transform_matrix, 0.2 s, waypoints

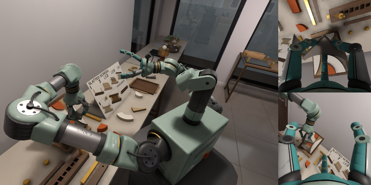R 411 65 482, 53 85 -7, 85 -53 -6, 142, tips 0 -82 147, 71 41 147, -71 41 147. L 459 304 251, 0 0 -100, -70 72 0, 46, tips 0 31 146, 27 -16 146, -27 -15 147. Base. Camera -160 456 827, 61 -55 -57, -61 -78 11
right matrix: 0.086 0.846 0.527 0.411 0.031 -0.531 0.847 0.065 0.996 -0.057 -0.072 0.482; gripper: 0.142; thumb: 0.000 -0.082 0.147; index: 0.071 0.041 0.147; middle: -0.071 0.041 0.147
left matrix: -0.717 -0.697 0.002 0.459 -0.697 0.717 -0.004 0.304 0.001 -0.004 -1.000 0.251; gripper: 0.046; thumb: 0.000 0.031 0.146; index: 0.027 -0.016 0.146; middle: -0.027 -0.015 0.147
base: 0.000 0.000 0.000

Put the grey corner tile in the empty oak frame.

right matrix: 0.087 0.846 0.526 0.412 0.030 -0.530 0.847 0.064 0.996 -0.058 -0.071 0.481
left matrix: -0.717 -0.697 0.002 0.460 -0.697 0.717 -0.003 0.303 0.001 -0.003 -1.000 0.251; gripper: 0.031; thumb: 0.000 0.027 0.145; index: 0.020 -0.012 0.144; middle: -0.019 -0.011 0.144
base: 0.011 -0.032 0.016
